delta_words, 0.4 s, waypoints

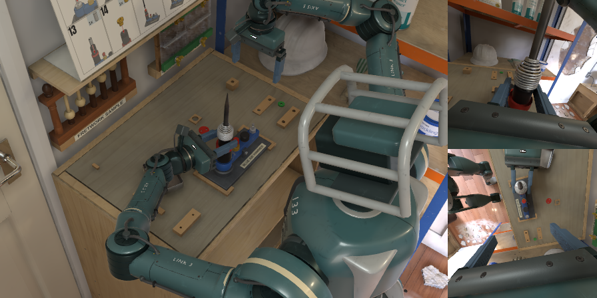R 112 876 1014, 1 100 0, -80 1 60, 110. L 47 1071 953, 79 8 60, 60 0 -80, 46. Base. Camera 2101, 3 76 65, 100 -4 0

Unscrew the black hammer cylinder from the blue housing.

R right 0 L right 1 near 4 cw 23 close 20 B500500500
